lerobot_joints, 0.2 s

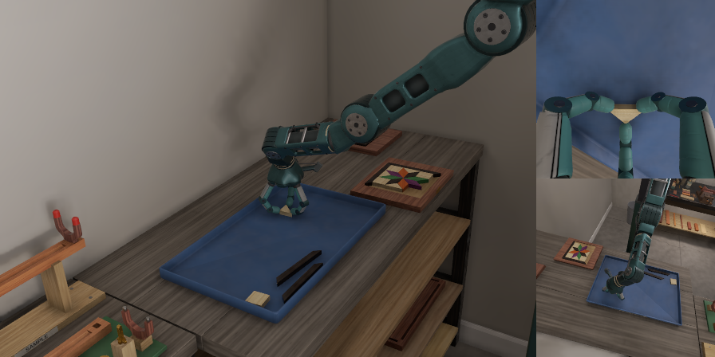R joints 1 43 31 -42 -64 -95, 605 -79 11, 0 0 -100, -33 94 0, 36, tips 0 -26 136, 22 13 136, -24 14 136. Torso joints 789. Base. Camera -191 1090 791, 53 -73 -43, -82 -57 -5
{"j1.pos": 1.4, "j2.pos": 42.9, "j3.pos": 31.2, "j4.pos": -41.9, "j5.pos": -64.4, "j6.pos": -95.3, "grip.pos": 24, "thumb_x.pos": 0.0, "thumb_y.pos": -26.4, "thumb_z.pos": 136.3, "index_x.pos": 21.9, "index_y.pos": 12.7, "index_z.pos": 136.3, "middle_x.pos": -23.8, "middle_y.pos": 13.7, "middle_z.pos": 136.4, "t1.pos": 788.7, "forward.pos": 0.0, "left.pos": 0.0, "turn_left.pos": 0.0}

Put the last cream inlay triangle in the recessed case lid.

{"j1.pos": 1.5, "j2.pos": 41.1, "j3.pos": 37.5, "j4.pos": -40.5, "j5.pos": -67.7, "j6.pos": -98.6, "grip.pos": 22, "thumb_x.pos": 0.0, "thumb_y.pos": -26.1, "thumb_z.pos": 136.1, "index_x.pos": 20.5, "index_y.pos": 11.7, "index_z.pos": 136.5, "middle_x.pos": -21.7, "middle_y.pos": 12.7, "middle_z.pos": 135.6, "t1.pos": 788.7, "forward.pos": 0.0, "left.pos": 0.0, "turn_left.pos": 0.0}
